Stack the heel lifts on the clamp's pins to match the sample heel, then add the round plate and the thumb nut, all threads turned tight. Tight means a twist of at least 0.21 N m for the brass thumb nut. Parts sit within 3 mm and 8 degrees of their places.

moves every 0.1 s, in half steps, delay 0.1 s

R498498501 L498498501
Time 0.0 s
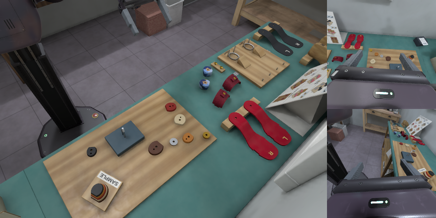C554 R359642365574538555566472430110e238596362 L494591395546558433419496441110e452577510

B503503502
B509511507
R501500502 B518522515
B526533522
B532541526
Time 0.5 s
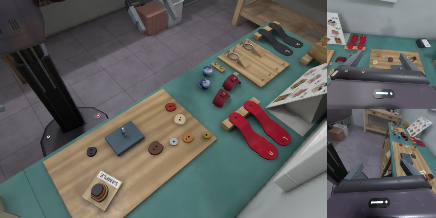C554 R371642364572538558569471433110e253596356 L505590399549558435422497438110e461577512

B535546529
B537548531
B536546531
B533542528
B527535523
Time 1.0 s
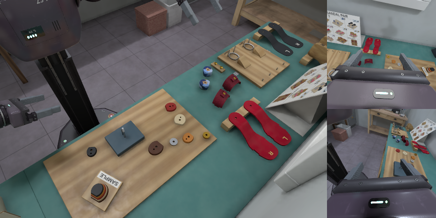C554 R418642364564538566577472442110e295596342 L547591415556558441430496429110e484577521

B521527518
B513517511
hold
hold
hold
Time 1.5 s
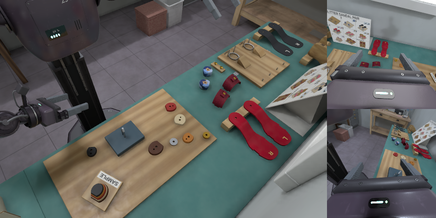C554 R426642365562538568578472444110e309595340 L553591420558558443432496427110e491577525

hold
hold
hold
L502502504
hold
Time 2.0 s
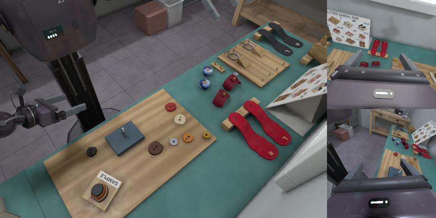C554 R427642365562538568578472444110e309596339 L554592420558558443432496427110e491577525

hold
hold
hold
Le514518493
Le520528491
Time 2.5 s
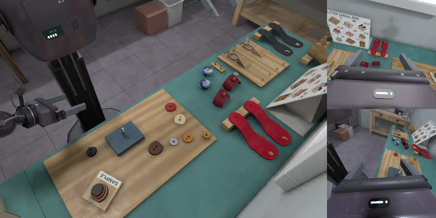C554 R426642365563538568578472444110e309596339 L554591420558558443432496427110e492578525

Le521528488
Le519526489
Le519526489
Le518522487
Le517520490
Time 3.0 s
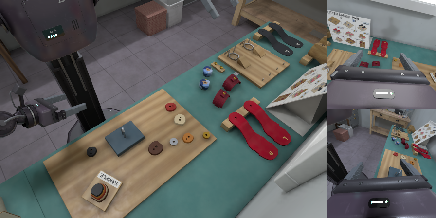C554 R427642365563538568578472444110e309596339 L554591420558558443432496427110e496585522

Le516516488
Le514512491
Re502502499 Le511514490
hold
Re502500499 Le511512490
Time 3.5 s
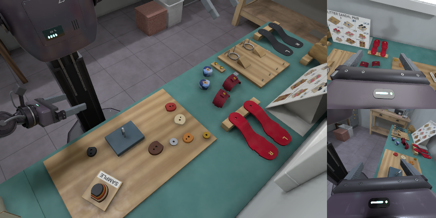C554 R427642365563538568578472444110e309596339 L554591420558558443432496427110e499589520

hold
Re502500499 L498498501e510512489
R500500500500500500460 L496500500500500500464e508510489
R504506498501504502460 L492500497
R512518492501510506460e507522497 L482506486501500502500
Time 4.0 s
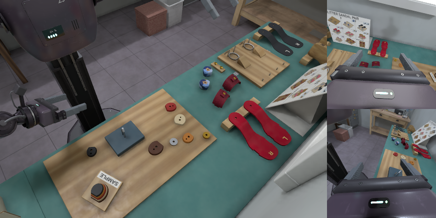C554 R427642365563538567578472443105e309595339 L553591419558558443432496427110e501592518

R529538477503524512460 L463516469504500503500
R547556458505540520469 L445526448504500503500
R559566433507556530500 L431538428504500505500
R555564424509564533500 L427544424505500506500
R536546435506554528500 L440538438506500504500
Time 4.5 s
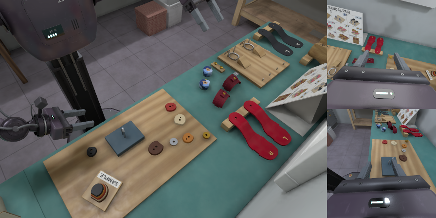C554 R440657351576551542553491416060e314606337 L539600404556562445432496427074e509585509

R517530448504544522500 L453530456504500505500e527464450
R509522454503540521500 L459526464504500505500e521458455
R504522452504542522500 L455528457504500503500e523454445
R494524435507556530500 L442546437505500506500e525438417
R478522420511570537500 L430564420509500509500e520414391
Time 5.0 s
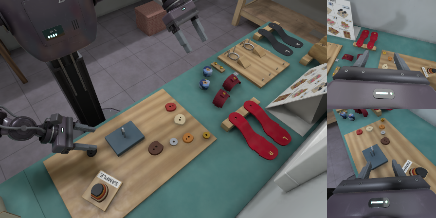C554 R442666334571570507504506400060e317610336 L524612388552568449433497426074e516572492

R457514423510576540500 L430572416511500508500e511416373
R437502437510576540500 L431576419510498511500e504442363
R423490459510574540500 L434582425510498511500e501470360
R423484477509566538500e551494467 L442582432510500511500e494494370
R439484489506548526500e543482469 L454574444510502511500e493508395
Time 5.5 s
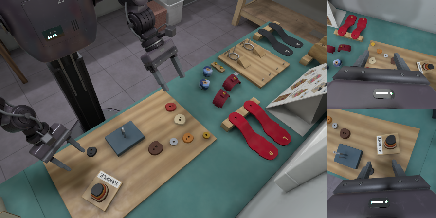C554 R426665321540589479444505417060e326610330 L508632368547577456434498425074e517559456

R458490500504532518500e528472476 L464566455509500509500
R466494507502522514500e523458478 L468568460509500509500e487518424
R478496504502514510500e515464484 L467584454510500513500e482524420
R488500503e509482491 L467600449514500516500e482542414
R495502503501502502500e507490497 L470610450514500516500
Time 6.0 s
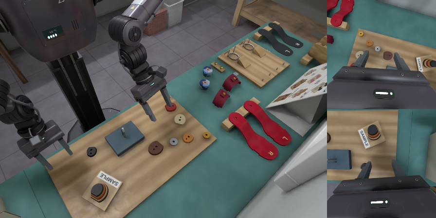C554 R418664320525593475429500430060e329602326 L499654354538586466434499424074e512565433

L477614456514500516500e483576431
L484606466514500516500
L490594478510500513500
L495568489506500508500
L496542497
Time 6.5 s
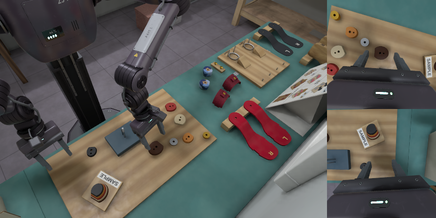C554 R418664320525593474429500430060e329601326 L495682345528593476435500424074e508582419

L498518501501500502500
hold
hold
L502500504
hold
R502498504
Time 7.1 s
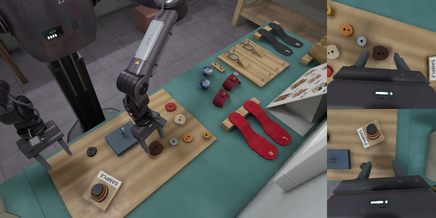C554 R418664320525593474429500430060e329601326 L495684345527593477435500424074e507583418

R503496505 L501498506
hold
hold
R500498504
hold
hold
